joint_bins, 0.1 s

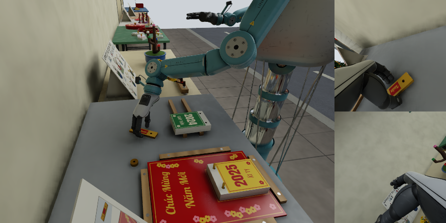R joints 34 52 -65 102 -133 -17 -84, 464 -94 340, 7 100 3, 100 -7 1, 96, tips 15 -12 123, 21 106 124, 4 106 125. L joints 12 26 -4 63 -11 -80 101, 360 525 20, 0 0 -100, 20 -98 0, 44, tips 15 -17 125, 24 -77 125, 6 -76 125. Torso joints 475. Base. Camera -23 948 459, 46 -71 -54, -84 -55 0

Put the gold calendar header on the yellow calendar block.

128 128 128 128 128 128 128 255 128 128 128 128 128 128 128 128 128 129 127 128 125 127 130 129 117 128 128 128 128 128 128 128 128 128 128 128 128 128
